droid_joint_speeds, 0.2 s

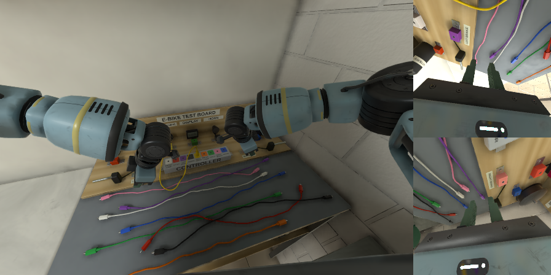R joints 123 22 -125 94 83 -83 -27, 533 -218 110, 23 -46 -86, 97 16 17, 27. L joints 127 24 -123 113 93 -91 6, 414 207 119, 6 51 -86, -96 -19 -19, 27. Torso joints 490. Base. Head -4 40. Camera 134 -5 524, 77 -5 -64, -7 -100 0

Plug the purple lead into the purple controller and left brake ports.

[-0.19, 0.04, -0.08, 0.01, -0.50, -0.31, -0.31, 0.75, -0.13, -0.25, -0.23, 0.11, -0.05, -0.24, -0.09, 0.75, -0.004, 0.000, 0.000, 0.00, 0.00, 0.00]
